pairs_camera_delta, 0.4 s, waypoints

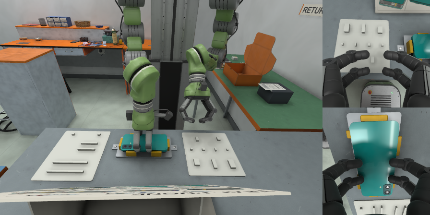R -59 124 542, -3 83 55, 1 55 -83, 45, tips 18 -31 129, 18 30 129, -18 30 129, -18 -32 128. L 131 59 561, -2 100 -7, -100 -2 -2, 24, tips 19 20 131, 18 -20 131, -18 -20 131, -18 20 131. Base. Camera 440, 3 -82 -57

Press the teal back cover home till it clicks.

R: position x=-1 y=+10 z=+10 rotation rx=+0.8 ry=+0.3 rz=+0.2 grip=+2 thumb thumb_x=+0 thumb_y=+0 thumb_z=+4 index index_x=+0 index_y=+2 index_z=+4 middle middle_x=+0 middle_y=+2 middle_z=+4 ring ring_x=+0 ring_y=+2 ring_z=+5 | L: position x=+0 y=+2 z=-1 rotation rx=+0.3 ry=+0.0 rz=+0.0 grip=+1 thumb thumb_x=+0 thumb_y=+1 thumb_z=+0 index index_x=+0 index_y=+0 index_z=+0 middle middle_x=+0 middle_y=+1 middle_z=+0 ring ring_x=+0 ring_y=+0 ring_z=+0 | base forward=+0 left=+0 turn_left=+0.0
